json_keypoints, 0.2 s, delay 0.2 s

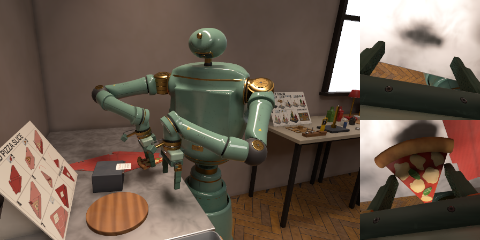R 317 -160 61, -16 14 -98, -64 -77 -1, 78. L 422 5 76, 1 0 -100, -64 -77 0, 110. Base. Camera 1064 353 506, -86 -43 -27, -45 89 3
{"right": {"points": [336.3, -177.2, 178.0, 348.3, -122.7, 61.0, 285.9, -198.3, 60.4]}, "left": {"points": [421.7, 5.0, 195.8, 380.9, -45.0, 75.6, 463.8, 55.1, 76.1]}, "base": [0.0, 0.0, 0.000]}

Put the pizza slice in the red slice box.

{"right": {"points": [336.5, -176.9, 178.1, 348.2, -122.7, 61.1, 286.3, -197.7, 60.5]}, "left": {"points": [421.8, 5.5, 195.7, 381.1, -44.7, 75.5, 463.9, 55.6, 75.9]}, "base": [-39.3, -25.5, -0.024]}
